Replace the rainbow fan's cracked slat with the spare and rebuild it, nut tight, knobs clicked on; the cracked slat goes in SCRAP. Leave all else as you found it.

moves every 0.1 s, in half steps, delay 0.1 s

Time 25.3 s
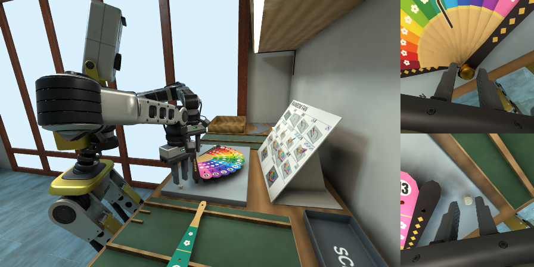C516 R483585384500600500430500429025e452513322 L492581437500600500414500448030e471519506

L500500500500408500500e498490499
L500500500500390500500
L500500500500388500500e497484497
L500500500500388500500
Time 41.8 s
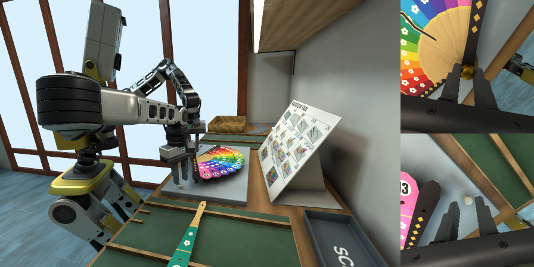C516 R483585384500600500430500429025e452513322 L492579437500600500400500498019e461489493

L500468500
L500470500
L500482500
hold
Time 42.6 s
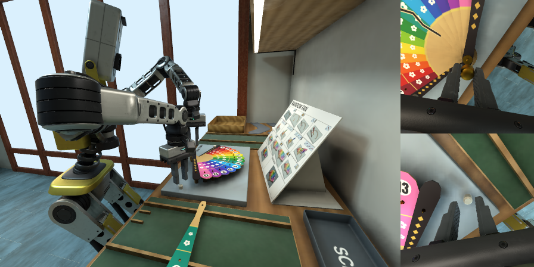C516 R483583385500600500429500429025e452511322 L492572439500600500400500498019e459487498

R511458562 L522498579
R515474584 L526498590
R517492598500502500500e564470583 L528498597
R517500604e562476591 L527498599
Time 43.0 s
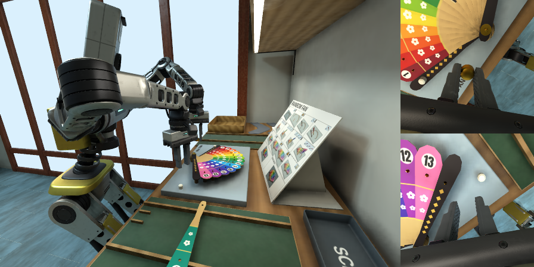C516 R485575399500600500429500429025e462505336 L497572457500600499400500498019e456488511

R518500602e555484593 L527496599e485528576
R518500602e547492593 L528496597e488544582
R517500601e539496593 L526498596e487548578
R516500592e530500586 L524498586e485542561
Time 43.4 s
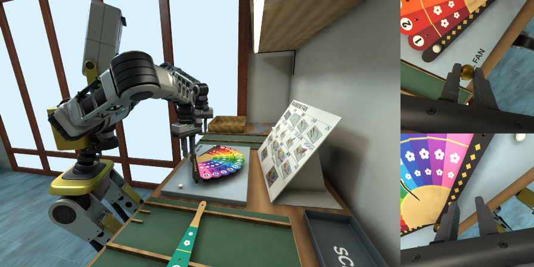C516 R489575421500600499429499430025e473502356 L503571478500600499400500498019e453496528

R513502577e522502573 L520498575
R510506553 L516498555
R507510532 L510500535
R504506514 L504500517
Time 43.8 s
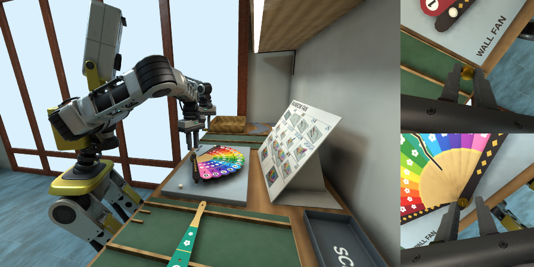C516 R492576436500600499429499430025e477503368 L507571492500600499400500498019e450500535

hold
R500500500
L501500498
R500504500
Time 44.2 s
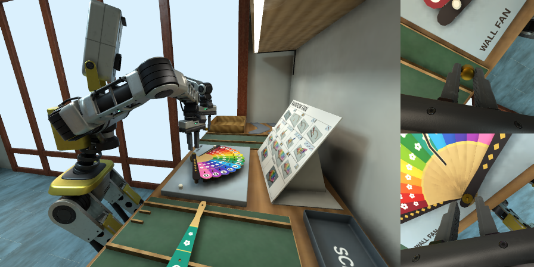C516 R492577437500600500429500430025e477504369 L507571493500600500400500498019e450500535

R500518500
R498532499
R498528499
R500518500
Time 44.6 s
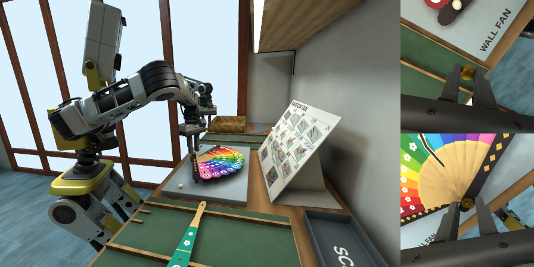C516 R492582437500600500429500430025e478506369 L507571493500600500400500498019e450500535

R500510500
R500506500
hold
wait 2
R500502500500500500475
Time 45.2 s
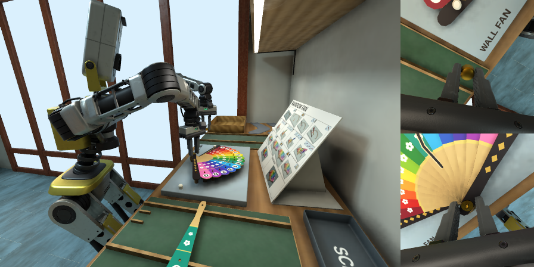C516 R492583437500600500429500430025e478506369 L507571493500600500400500498019e450500535

hold
hold
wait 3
R500498500
R500496500
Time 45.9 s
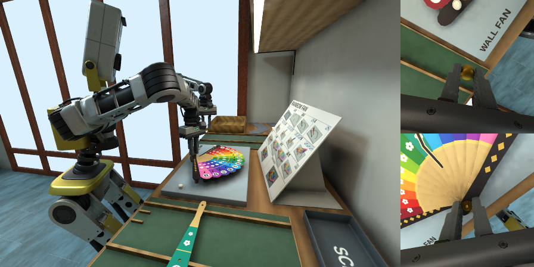C516 R492583437500600500429500430016e478506369 L507571493500600500400500498019e450500535

R500490500
R500488500
R500486500
R500486497
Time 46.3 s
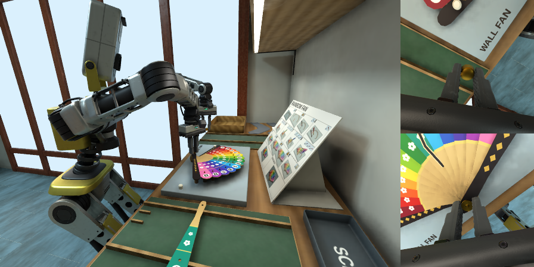C516 R492581437500600500429500430016e477505369 L507571493500600500400500498019e450500535

R493484486
R482484469
R470490443
R460502424e474490426
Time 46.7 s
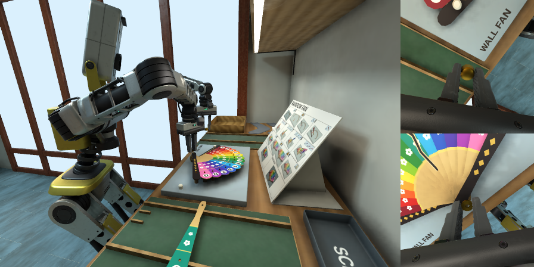C516 R488578430501600500429500430016e475503362 L507571493500600500400500498019e450500535

R463530429e479502435
R473556448e492518459
R486562473
R495552490
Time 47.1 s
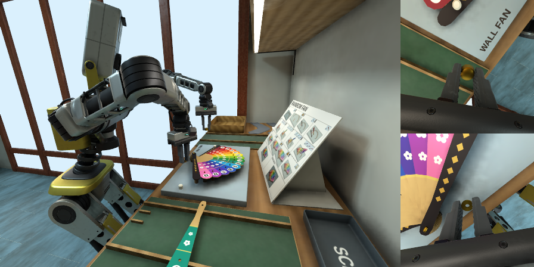C516 R482587419500600500429500430016e473506352 L507571493500600500400500498019e450500535

R500534500
R500520500
hold
R500502500
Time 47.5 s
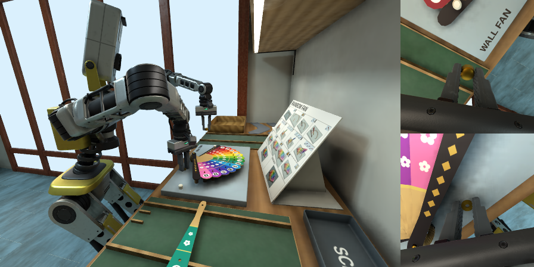C516 R482592418500600500429500430016e474509353 L507571493500600500400500498019e450500535

hold
hold
R500500500500500500510
hold
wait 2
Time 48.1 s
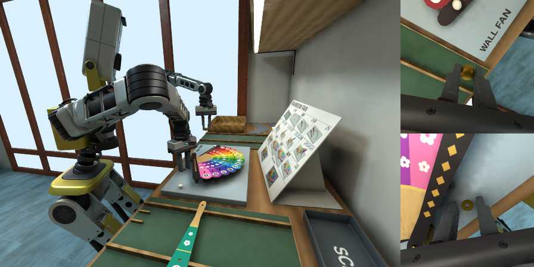C516 R482592418500600500429500430026e474509353 L507571493500600500400500498019e450500535

R500488500
R500468500
R503446503
R509432505500504500500
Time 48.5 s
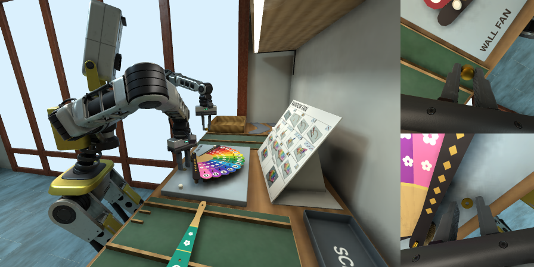C516 R482587418500600500429500430026e473506352 L507571493500600500400500498019e450500535

R514438509500514500500
R514460509500526500500e494476508
R514480509500534500500e497482513
R515490510502538501500e500488513
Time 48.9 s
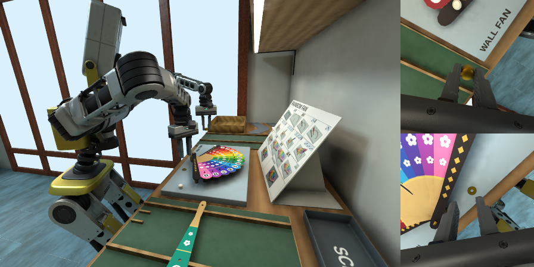C516 R485576420501600500420500440026e471501353 L507571493500600500400500498019e450500535

R517496511500538500500
R517498511500538500500
R519500511500538500497
R519502511500536500500
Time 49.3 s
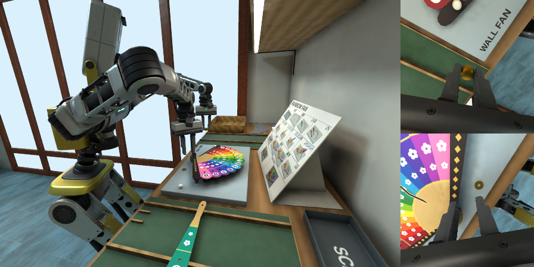C516 R489575422500600500406500465026e472500356 L507571493500600500400500498019e450500535

R515504510500534500500
R512504508500532500497
R510510506500524500497
R509520505
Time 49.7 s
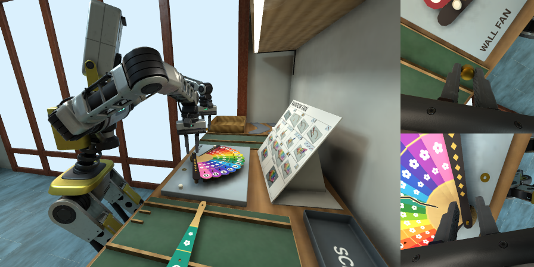C516 R492576424500600500401500489023e473500359 L507571493500600500400500498019e450500535

R507522504
hold
hold
hold
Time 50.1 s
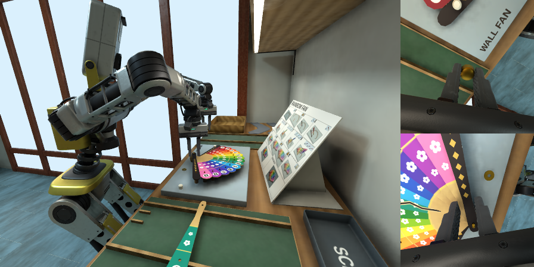C516 R493580425500600500400500491023e474501360 L507571493500600500400500498019e450500535

R500508500
R500518500
R500520500
R500516500
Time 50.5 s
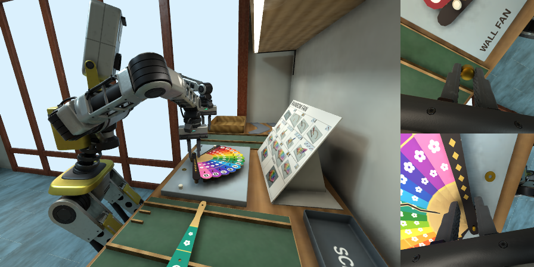C516 R493582425500600500400500491023e474503360 L507571493500600500400500498019e450500535

R500510500
R500506500
hold
R500502500500502500477
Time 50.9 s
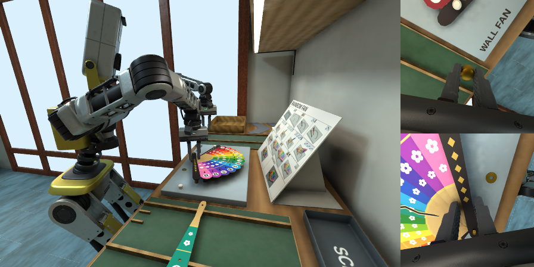C516 R493583425500600500400500491023e475503360 L507571493500600500400500498019e450500535

hold
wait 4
R498500499
R498496499
R498490499
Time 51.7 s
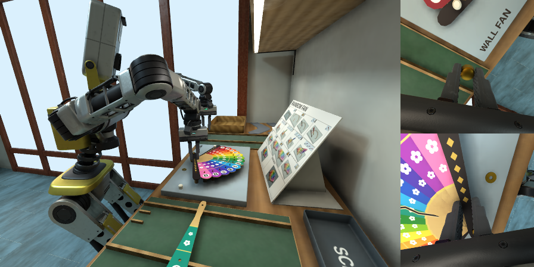C516 R493583425500600500400500492015e475503360 L507571493500600500400500498019e450500535

R500484500
R500484500
R500484500
R500478500e493484499
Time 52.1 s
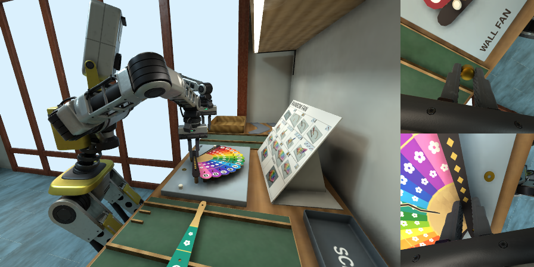C516 R493580425500600500400500492015e474502359 L507571493500600500400500498019e450500535

R500472497
R496468489
R489470475500502500500
R477482449500508500500
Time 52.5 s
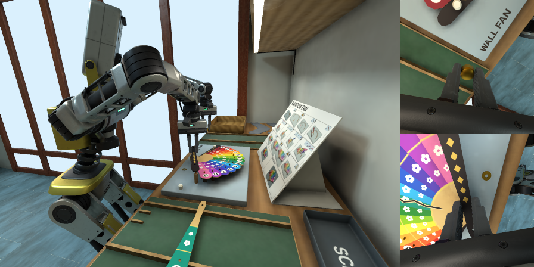C516 R492574422500600500400500492015e471498356 L507571493500600500400500498019e450500535

R465494426500512500500
R460500411500514500500
R460500405499514502500e443504412
R458500404499514502500e435510413
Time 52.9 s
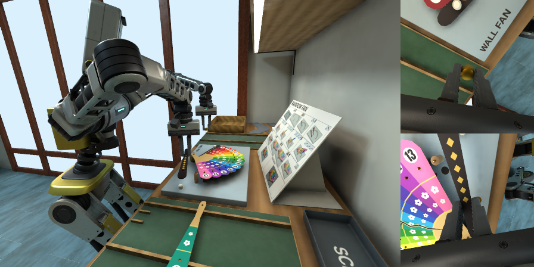C516 R484573405500600500400500502015e461499339 L507571493500600500400500498019e450500535

R458500404499514502500e429522411
R456500403499516502500
R456500403499516502500e416562410
R458500404499514502500
